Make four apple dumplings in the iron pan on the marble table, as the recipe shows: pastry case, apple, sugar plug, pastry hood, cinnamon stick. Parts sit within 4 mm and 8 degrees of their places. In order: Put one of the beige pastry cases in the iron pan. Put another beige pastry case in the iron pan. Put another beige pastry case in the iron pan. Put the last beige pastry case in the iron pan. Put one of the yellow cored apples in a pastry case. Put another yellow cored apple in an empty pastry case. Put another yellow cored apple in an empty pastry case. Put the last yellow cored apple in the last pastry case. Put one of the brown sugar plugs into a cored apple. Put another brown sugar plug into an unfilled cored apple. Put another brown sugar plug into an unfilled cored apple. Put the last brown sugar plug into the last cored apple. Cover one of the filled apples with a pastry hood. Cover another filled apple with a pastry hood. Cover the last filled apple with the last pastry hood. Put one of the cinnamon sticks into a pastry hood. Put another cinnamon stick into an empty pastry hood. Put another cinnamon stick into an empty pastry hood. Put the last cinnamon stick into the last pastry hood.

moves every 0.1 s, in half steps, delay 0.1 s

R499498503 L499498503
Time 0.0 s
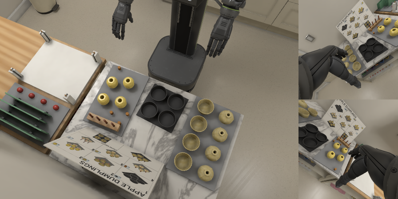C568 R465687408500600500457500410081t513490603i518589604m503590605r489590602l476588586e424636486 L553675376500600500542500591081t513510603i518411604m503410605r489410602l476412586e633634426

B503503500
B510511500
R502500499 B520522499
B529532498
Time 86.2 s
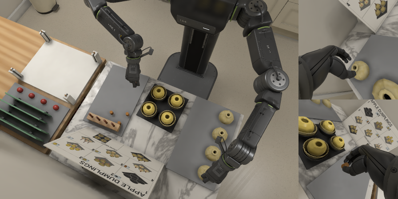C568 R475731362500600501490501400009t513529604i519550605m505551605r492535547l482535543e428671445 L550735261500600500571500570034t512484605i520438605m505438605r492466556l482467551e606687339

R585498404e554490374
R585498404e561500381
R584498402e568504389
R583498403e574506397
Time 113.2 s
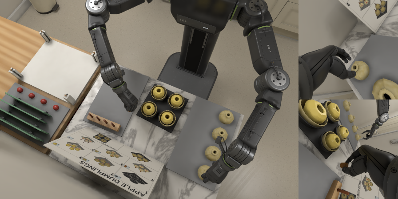C568 R468730330479590462588501453005t513527604i513550605m506537554r492534549l482534544e435675426 L550735261500600500571500570034t512484605i520438605m505438605r492466556l482467551e606686339

R629498540e524456468
R629498540501502497500r499501499l500501499
R631498539501502497500
R629498540501504497500
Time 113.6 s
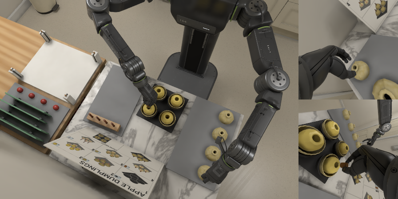C568 R490730336479590463588501452005t513527604i513551605m506538553r492535548l482535543e438667422 L550735260500600500571500570034t512484605i520438605m505438605r492466556l482467551e606687339

R628500538
R622502537
R601510530499502498500
R575516523
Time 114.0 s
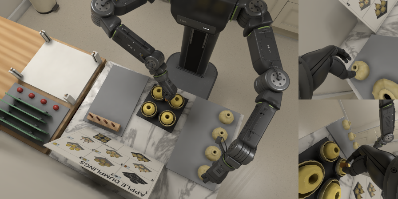C568 R511730343479591464587500451005t513527605i513551605m506538553r491535547l482535542e444667413 L550735260500600500571500570034t512484605i520438605m505438605r492466556l482467551e606687339

R543516515500502500500
R518514510
hold
R499504503
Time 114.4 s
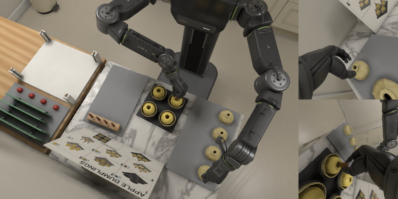C568 R521732345478591464586500450005t513527605i513551605m506538553r491535547l482535542e448671408 L550735260500600500571500570034t512484605i520438605m505438605r492466556l482467551e606687339

R499502503
Rt502509497i501492498r500501500
hold
hold
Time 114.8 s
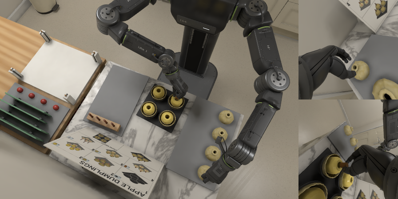C568 R521733345479591464586500450005t513527604i513551605m506538553r491535547l482535542e448671408 L550735260500600500571500570034t512484605i520438605m505438605r492466556l482467551e606687339

R501500502
R500504500
R501510502
R499514503
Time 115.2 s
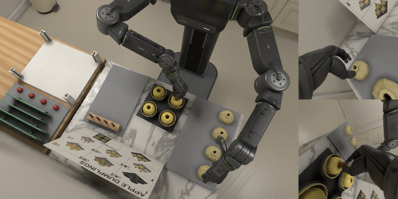C568 R521733345479591464586500450004t514528604i513551606m506538553r491536547l482535542e448672408 L550735260500600500571500570034t512484605i520438605m505438605r492466556l482467551e606687339

R499516503
R499514503
R499510503
R499506503t500505499i501493498
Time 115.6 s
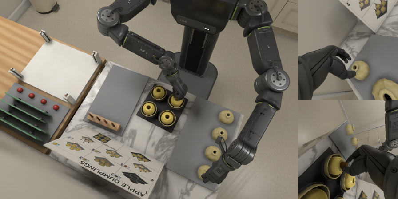C568 R521736345479591464586500450004t514528604i513551606m506538553r491536547l482535542e448674407 L550735260500600500571500570034t512484605i520438605m505438605r492466556l482467551e606687339

R499504503t500502499i500498499
Rt500499500i500501500
Rt500499500i500502500
Rt500499500i500502500
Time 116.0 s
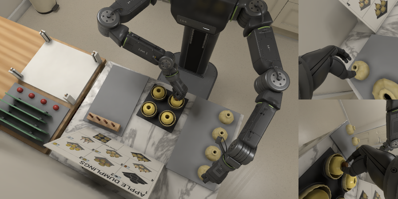C568 R521737345479591464586500450006t514526604i513552606m506538553r491536547l482535542e448674407 L550735260500600500571500570034t512484605i520438605m505438605r492466556l482467551e606687339

Rt500498500i499502500
hold
Ri500502500
Rt501499500
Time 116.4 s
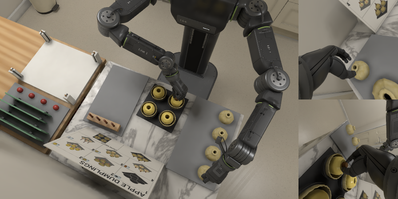C568 R521737345479591464586500450008t513525604i513553605m506538553r491536547l482535542e448674407 L550735260500600500571500570034t512484605i520438605m505438605r492466556l482467551e606687339

Ri500502500
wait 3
Ri499501501
hold
R498498501
R496480501501506497500
R487456499501512494500
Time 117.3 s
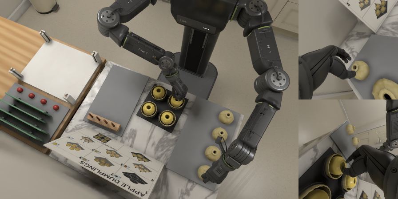C568 R521737345479591464586500450010t514524604i512555606m506538553r491536547l482535542e448674407 L550735260500600500571500570034t512484605i520438605m505438605r492466556l482467551e606687339

R461438495502522492500t499501500i500500499m500499502r500500501l500499502e481458526
R427434488505528490500m500500504r500499503e470458541
R397450481507532488500t499500500i501499499m500499507r500497504l501498505e459468555
R378470477507536488500i500499500r500499505l500499503e456486560
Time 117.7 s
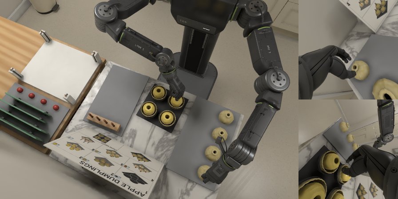C568 R516729344479592467581498441009t514525604i512556606m506537555r491535548l481534544e445669411 L550735260500600500571500570034t512484605i520438605m505438605r492466556l482467551e606687339

R369488475506538487500m500501503
R367494475506538487500m500500502r500500503l500500501
R367498475507538486500r500500502l501500501
R367498475508538487500m500499502r500500502l501500501
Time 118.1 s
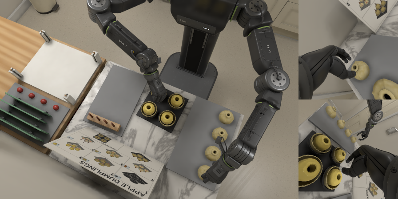C568 R494725340480595476566494425009t513524604i513555606m506537560r491534553l481533547e438668422 L550735260500600500571500570034t512484605i520438605m505438605r492466556l482467551e606687339

R367498475507538488500l500500501e484506530
R368498474507536488500l500500501e488504525
R367498475506536487500l500500501e490508518
R368498474506538487500l500500501e495508508
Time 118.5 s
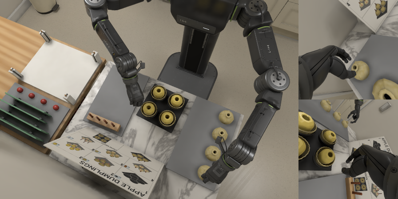C568 R471725335484597485547494412009t513524604i513555606m506536562r491534555l482533548e434669428 L550735260500600500571500570034t512484605i520438605m505438605r492466556l482467551e606687339

R367498475507538488500
R367498475507538488500
R367498475507538488500l501500501
R368500476507538488500
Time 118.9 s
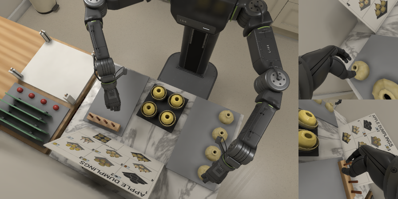C568 R448725331489599492526495404009t513524604i513555606m506536562r491534555l482533549e434671429 L550735260500600500571500570034t512484605i520438605m505438605r492466556l482467551e606687339

R369500475505538490500
R374502475505536490500
R396510479505534490500
R425518487503528491500
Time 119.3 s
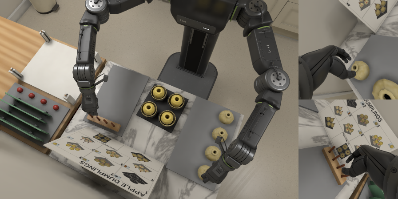C568 R426725326496600498504498400009t513524604i513555606m506536562r491534555l482533550e436675424 L550735260500600500571500570034t512484605i520438605m505438605r492466556l482467551e606687339

R458518494502520496500
hold
hold
hold
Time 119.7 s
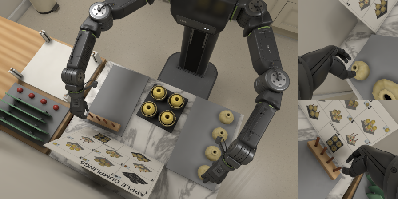C568 R415728324501600500490500400009t513524604i513555606m506536562r491534555l482533550e439678419 L550735260500600500571500570034t512484605i520438605m505438605r492466556l482467551e606687339

hold
hold
L499512503
L499524503
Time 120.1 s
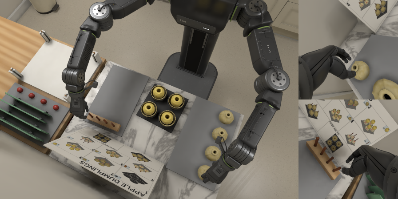C568 R415728324500600500490500401009t513524604i513555606m506536562r491534555l482533550e439678419 L550735260500600500571500570034t512484605i520438605m505438605r492466556l482467551e606687339

L501530504
L501526502
L501520502
L499512503
